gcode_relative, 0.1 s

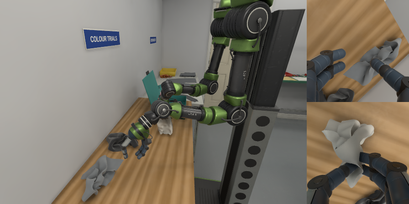R 411 0 988, 0 0 -100, -43 90 0, 0, tips 0 -7 145, 12 7 146, -12 7 147. L 483 429 1019, 25 16 -95, 73 62 29, 39, tips 0 29 145, 12 -28 147, -12 -28 147. Base. Camera 276 944 1494, 20 -90 -38, -98 -21 0

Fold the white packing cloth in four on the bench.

T1 G91 G1 X-3.9 Y8.1 Z-8.3
T2 G91 G1 X-0.2 Y15.6 Z2.8 A1.9 B-2.4 C-0.1 S39.3
